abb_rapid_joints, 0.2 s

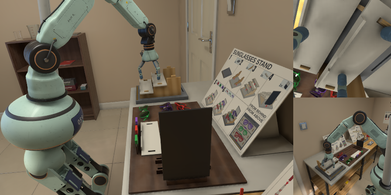R joints -35 34 96 -11 44 43, 428 293 106, 4 -4 -100, 100 -2 4, 113, tips 0 -63 147, 58 36 143, -55 32 146. Torso joints 276. Base. Camera 386 -872 473, 0 92 -40, 100 -3 -9
MoveAbsJ [-34.9,34.3,95.8,-10.9,43.5,43.4], vmax, fine, tool0;
g_MoveTo 113.4;
Set_thumb [0.0,-62.6,146.6];
Set_index [57.9,35.6,143.3];
Set_middle [-55.0,31.8,146.4];
Set_torso [276.3];
Set_base [0.0,0.0,0.0];

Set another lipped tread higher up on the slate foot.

MoveAbsJ [-35.1,34.9,94.8,-10.9,44.2,43.5], vmax, fine, tool0;
g_MoveTo 125.2;
Set_thumb [0.0,-62.9,146.6];
Set_index [74.3,41.0,141.3];
Set_middle [-54.2,31.5,146.8];
Set_base [0.2,0.1,0.0];
